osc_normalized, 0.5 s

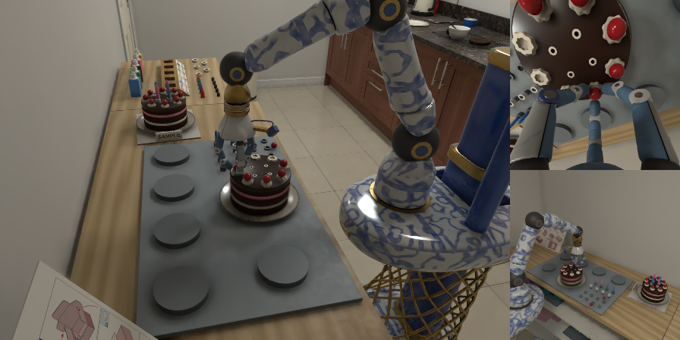R 497 -78 129, 0 0 -100, 86 51 0, 23, tips 0 -19 146, 18 10 146, -17 10 146. Base. Camera 631 716 645, -19 -82 -55, -98 21 2

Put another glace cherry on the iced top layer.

[0.001, 0.000, 0.036, 0.000, 0.000, 0.000, 0.60, 0.000, -0.014, 0.006, 0.006, 0.005, 0.000, -0.008, 0.005, 0.000, 0.000, 0.000, 0.000]
